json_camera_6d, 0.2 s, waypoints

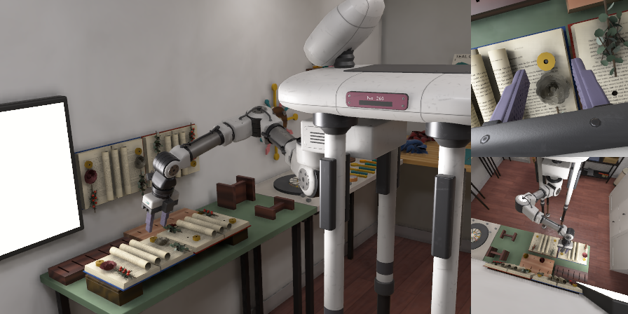R -253 217 1597, -21 87 45, 65 -22 73, 50. Base. Camera 723, -5 -97 -25
{"arm": {"position": [-0.253, 0.217, 1.597], "rotation": [-0.730, -0.447, 0.517, 0.650, -0.220, 0.727], "gripper": 0.050}, "base": [0.000, 0.000, 0.000]}

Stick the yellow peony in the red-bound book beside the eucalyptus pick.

{"arm": {"position": [-0.242, 0.199, 1.652], "rotation": [-0.729, -0.448, 0.517, 0.651, -0.220, 0.727], "gripper": 0.054}, "base": [0.000, 0.000, 0.000]}
